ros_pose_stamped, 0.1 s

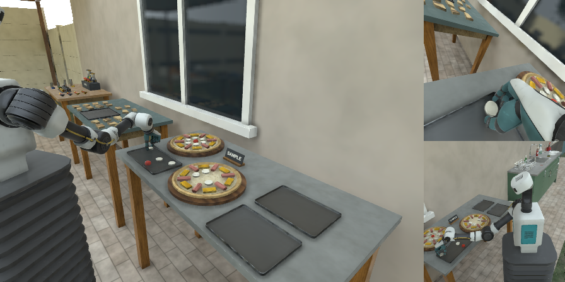R 682 -83 21, -1 13 -99, 99 11 0, 23, tips 15 20 125, 15 72 126, 7 44 74, -10 40 66, -22 39 60. Base. Camera -453 -925 585, 87 35 -36, 37 -93 0
pose: {position: {x: 0.6825, y: -0.0831, z: 0.0208}, orientation: {x: -0.665, y: -0.744, z: -0.045, w: 0.050}}
gripper: {position: 0.0228}
thumb: {thumb_x: 0.0150, thumb_y: 0.0202, thumb_z: 0.1248}
index: {index_x: 0.0149, index_y: 0.0721, index_z: 0.1260}
middle: {middle_x: 0.0067, middle_y: 0.0439, middle_z: 0.0737}
ring: {ring_x: -0.0101, ring_y: 0.0402, ring_z: 0.0658}
little: {little_x: -0.0215, little_y: 0.0389, little_z: 0.0595}
base: {forward: 0.0000, left: 0.0000, turn_left: 0.000}

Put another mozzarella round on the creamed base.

pose: {position: {x: 0.6827, y: -0.0832, z: 0.0181}, orientation: {x: -0.665, y: -0.744, z: -0.046, w: 0.049}}
gripper: {position: 0.0052}
thumb: {thumb_x: 0.0150, thumb_y: 0.0252, thumb_z: 0.1248}
index: {index_x: 0.0149, index_y: 0.0641, index_z: 0.1259}
middle: {middle_x: 0.0067, middle_y: 0.0436, middle_z: 0.0731}
ring: {ring_x: -0.0102, ring_y: 0.0402, ring_z: 0.0659}
little: {little_x: -0.0212, little_y: 0.0389, little_z: 0.0596}
